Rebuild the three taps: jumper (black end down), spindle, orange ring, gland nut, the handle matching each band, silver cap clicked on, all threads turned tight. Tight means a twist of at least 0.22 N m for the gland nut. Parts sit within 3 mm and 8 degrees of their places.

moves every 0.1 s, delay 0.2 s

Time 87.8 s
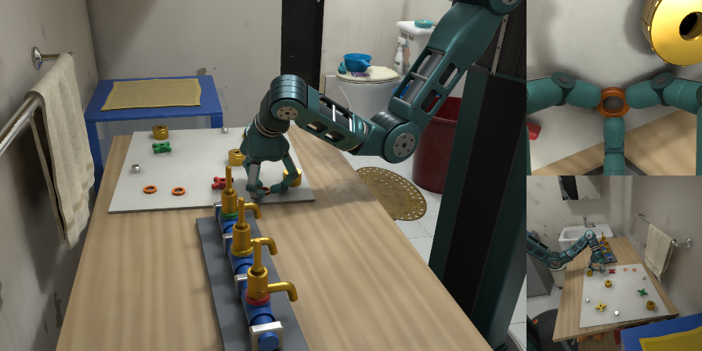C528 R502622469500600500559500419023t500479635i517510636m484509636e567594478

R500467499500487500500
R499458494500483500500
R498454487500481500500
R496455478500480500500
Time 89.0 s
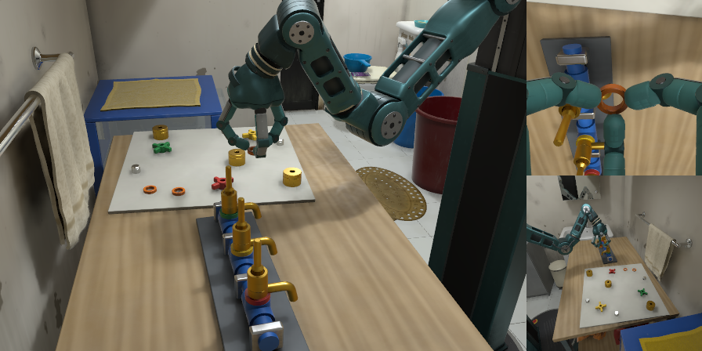C528 R497586442500600501596500472022t500479635i516509635m484509636e553576461

R497492442499480500500i494495496m506495496
R499493441499481501500i494495496m506495496
R502493441499481501500i494495496m506495496
R504494441499481501500i495495496m506495496
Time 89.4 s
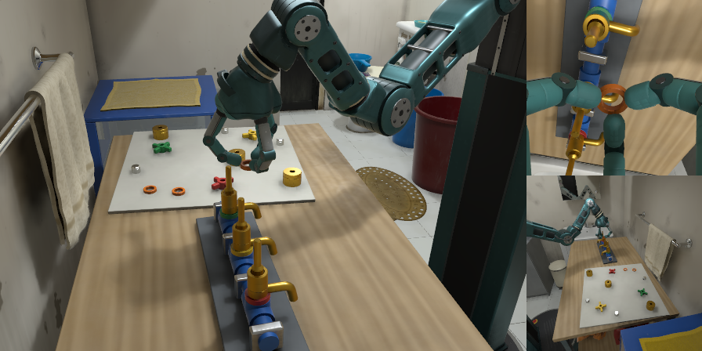C528 R496582418500600501600500500022t500479635i516509635m484509636e553566450

R505494441499480500500i495495496m505495496
R507496442499481500500i495494496m505495496
R508500445499482500500i495494496m505495496
R506509458499485501500i495494496m505494496
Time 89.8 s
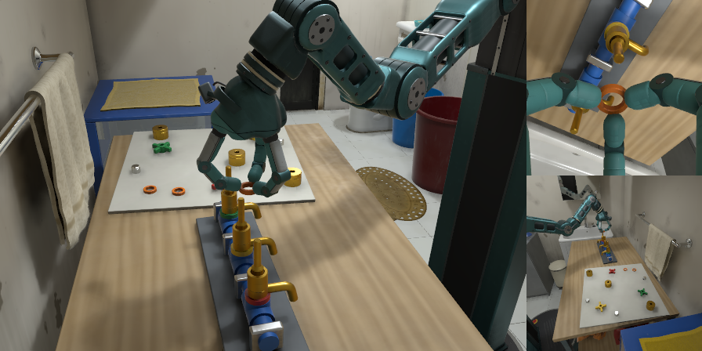C528 R497580394500600501596500527022t500479635i516509635m484509636e554554439

R503515474499489501500i495494496m505494496
R501513489499494500500i495494496m505494496
Ri495494496m505494495
Ri495494496m505494495
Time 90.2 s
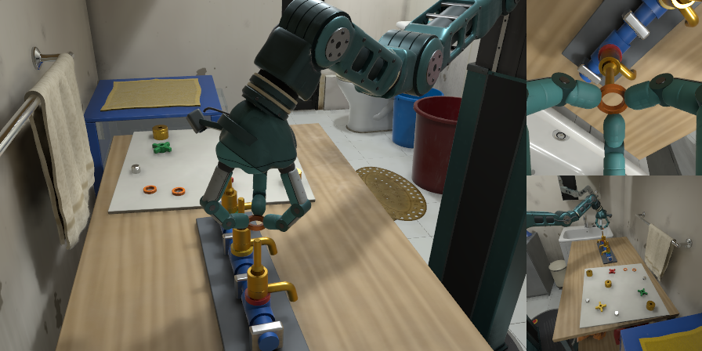C528 R500582376500600501588500547022t500479635i516509635m484509636e556543432

Ri495494496m505494495
Rt500507496i492492493m508492493
R500501502t500515490i481486483m519487483
R500503503499500501500t500523481i473482469m527482469
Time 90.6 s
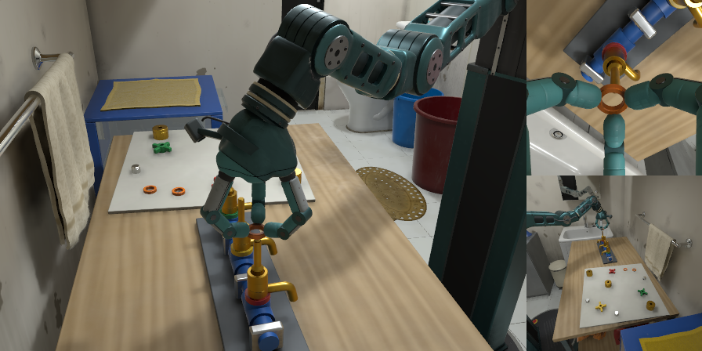C528 R500583375500600500587500549022t500479635i516509635m484509636e556543432

R500506502t500524480i471481468m528481467
R500509501500500500500i471481468m529481467
R500510500i471481467m529481467
R500513500t500524479i471481467m529481467
